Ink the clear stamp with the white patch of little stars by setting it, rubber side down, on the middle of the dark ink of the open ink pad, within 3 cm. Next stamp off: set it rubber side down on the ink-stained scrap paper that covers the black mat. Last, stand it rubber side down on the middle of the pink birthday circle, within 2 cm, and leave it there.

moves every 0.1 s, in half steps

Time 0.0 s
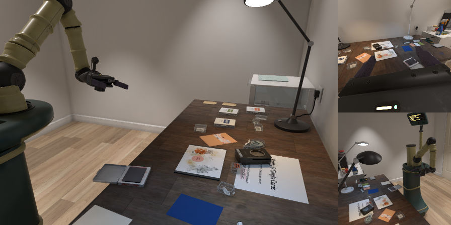C519 R445558497577512438441478422110e389475520

hold
R513504488502500501500
R533510467503500503500
R555516450506500506500
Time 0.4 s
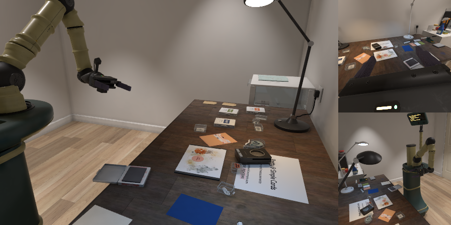C519 R450560492577514438441478422110e391475519

R568522437510500508500
R574524431512500509500
R575528429514500509500
R575530429515500512500
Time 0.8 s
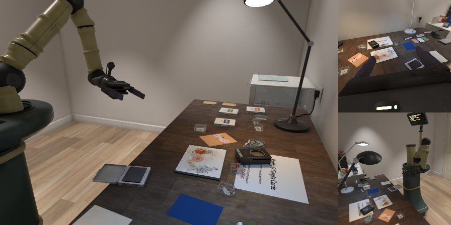C519 R467565477575525439442481421110e403474512

R574530431515500512495e562498446
R574532431515500512500e562500442
R574534431517500512494
R571534432517500512500
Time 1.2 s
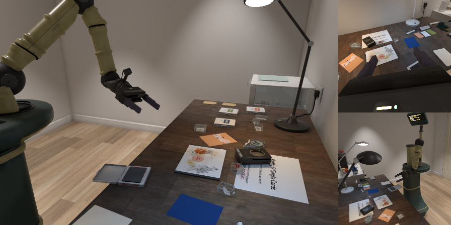C519 R484573462572539442443485419099e417475500

R571534432517500512493
R573536433517498512500
R573536435517498512493
R571538434517500512500
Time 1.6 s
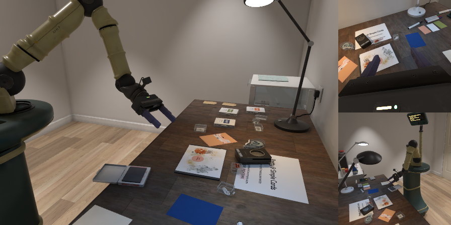C519 R500581447568552448444490418085e428478487

R571538434517500512492
R571540434517500512500
R570540436517500511494
R571542439516500510500
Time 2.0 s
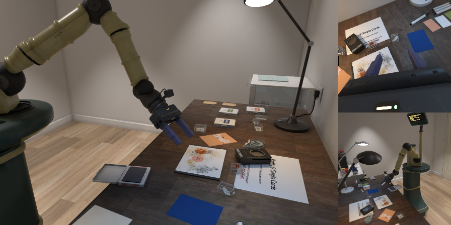C519 R513589434563563454444494417071e439485473

R571544439513498511495
R571546439514498509500
R569546438514500509500
R568548442512500509500
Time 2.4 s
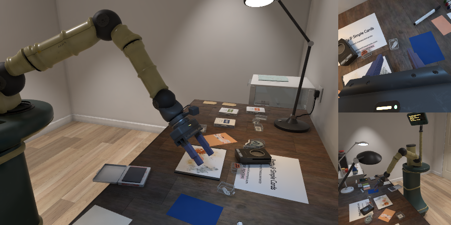C519 R529599420557572460445498417066e448498464

R565550449509500505500
R554544458506500502500
R540534472
R524520487
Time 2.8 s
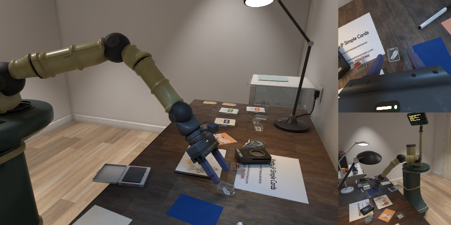C519 R541610410555576464445500417066e455516462

R511508498
hold
hold
R499502502
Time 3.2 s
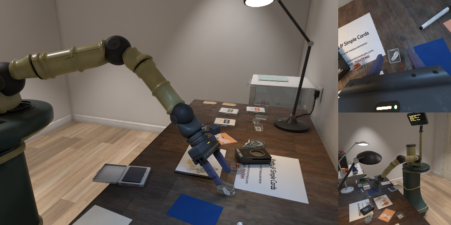C519 R542610410555575464445500417066e456518462

R503514503
R508526507500500500497
R511534506
R510534502
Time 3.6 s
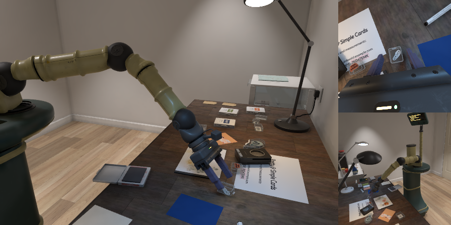C519 R544615412555575464445500417063e457524463

R505526498
R504518495500500500493
R504512495
R501508496
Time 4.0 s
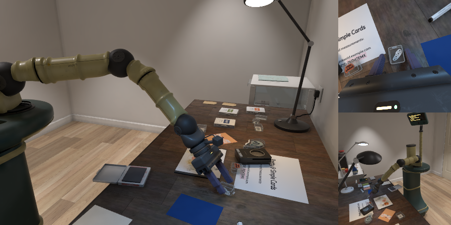C519 R545620412555575464445500416056e458529463

R499504496
hold
hold
R501498509500500500466
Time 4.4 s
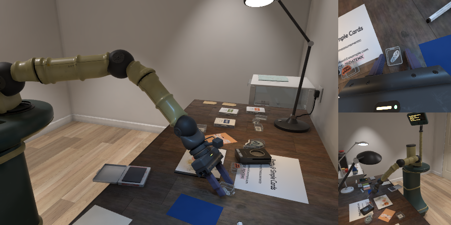C519 R545621410555575464445500417056e458530462

hold
R499498504
hold
hold
R500498500
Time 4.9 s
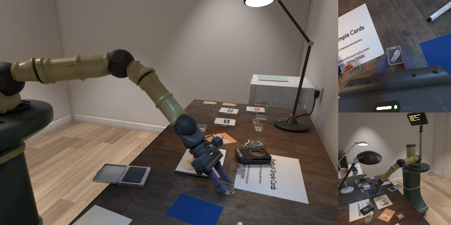C519 R545620411555575464445500417037e458530463

hold
R501500498
hold
R498496499
R496476501
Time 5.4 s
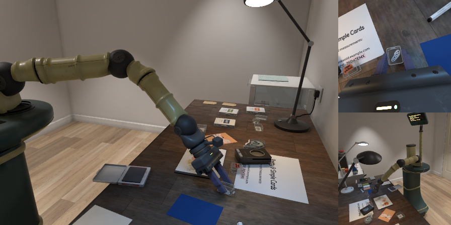C519 R545620411555575464445500417037e458529463

R489458502
R464448510
R434448517
R413458522e464378440
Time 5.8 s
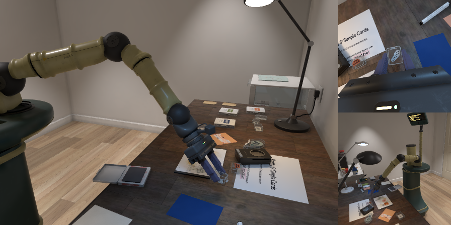C519 R537610413555575463445500417037e454511460

R402474528e461396439
R399484531e463420450
R398490533e467438462
R399496531500500500500e470450472
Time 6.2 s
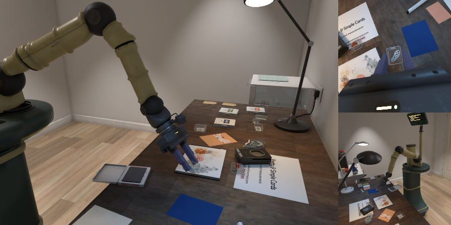C519 R515605420555575464445500417037e446492449

R398498529e475462480
R398502529e479470486
R398506529e484480490
R399512527e493490495
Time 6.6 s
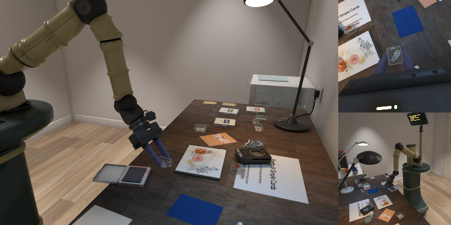C519 R495605425555575463445500416037e441485445

R403516526e501502498
R414526526e511516500
R431532520e519530501
R457534512e524536498
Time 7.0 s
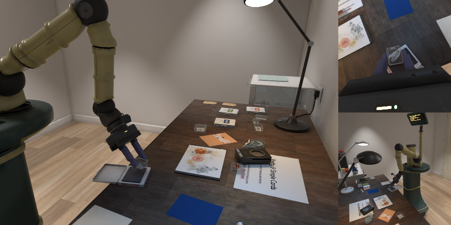C519 R473610431555575463445500417037e443488445

R481536506e524538498
R493530502e518530498
R498518499e511520498
R501510498e507512498
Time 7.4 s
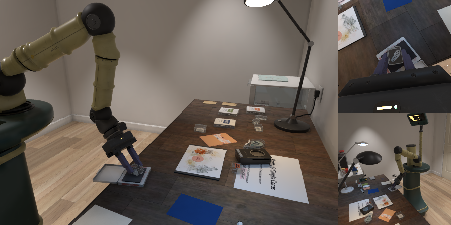C519 R471616432555575463445500417037e447495444

R500510500e504510499
Re503506499
hold
hold
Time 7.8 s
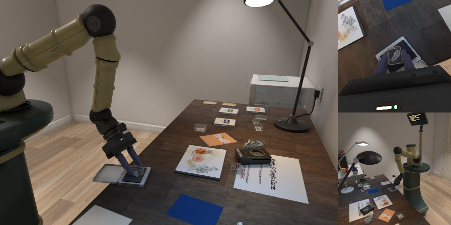C519 R471617432555575463445500417037e448496444

hold
R500502500502498501511
R500500500
R500498500
hold
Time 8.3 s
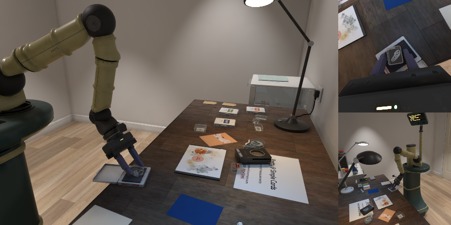C519 R471617432555575464445500416048e447496443

hold
hold
R500500500500500500474
hold
hold
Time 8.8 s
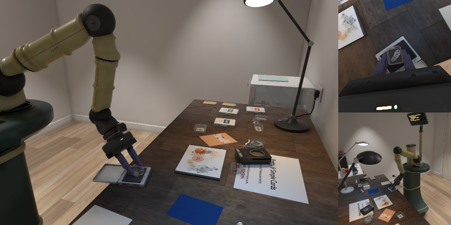C519 R471617432555575464445500416037e447496443

hold
R502488501
R506470502
R524458509
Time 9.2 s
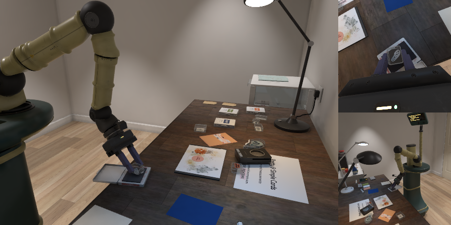C519 R471615432555575464445500416037e446492444

R553456517
R578464524499498502500
R592476529500496500500
R597488531500496500500
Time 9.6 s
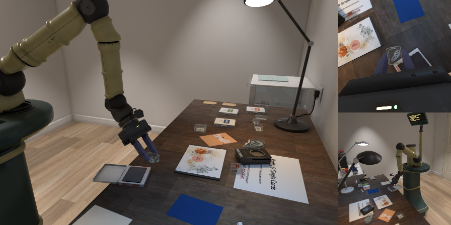C519 R487607437556575465446500416037e442485451

R598496534500496500500
R597504533
R595512532498496499500
R585522529
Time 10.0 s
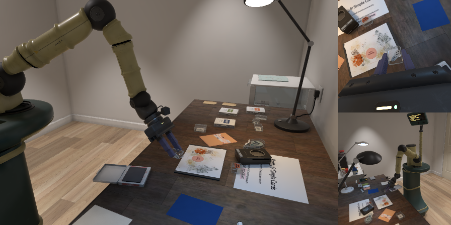C519 R509608445556575466449500414037e445491461

R568532523
R544538514
R519538505
R506532500
